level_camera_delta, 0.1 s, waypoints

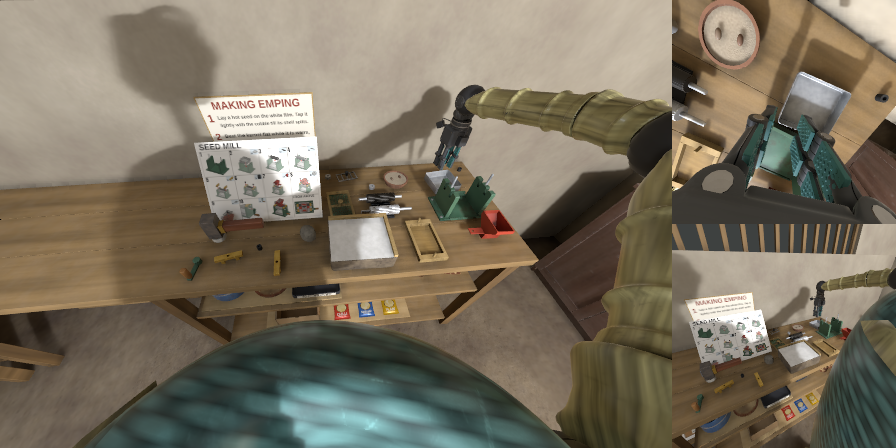R 430 528 765, 0 100 0, 95 0 31, 30. Camera 675, 0 77 64, 100 0 0

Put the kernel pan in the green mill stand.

R498520508501497500500
